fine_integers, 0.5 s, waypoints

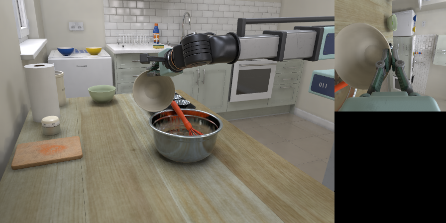R 787 -193 260, 26 -88 -39, -2 -41 91, 5. Camera 1027 605 428, -33 -88 -35, -94 34 2
78661,-19280,25981,19793,1466,2705,480

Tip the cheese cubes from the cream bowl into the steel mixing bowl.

80960,-27566,24981,23151,-1516,3441,22
